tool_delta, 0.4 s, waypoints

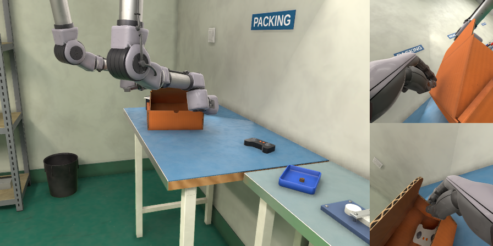R 78 270 1221, -35 36 86, 93 0 38, 0, tips 14 38 124, 21 51 125, 5 52 125, -12 43 56, -28 40 51. L -65 252 1305, 74 61 -29, -57 79 23, 0, tips 15 -44 123, 21 -54 126, 5 -51 124, -12 -41 60, -27 -38 55. Base. Camera 377, 1 28 96, 100 -4 0

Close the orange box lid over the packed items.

R498499502500499500500t501517493i499493497m500495497r500500500l500500500 L491497510499501501500t500498499i500502499m500501500r500500500l500500500
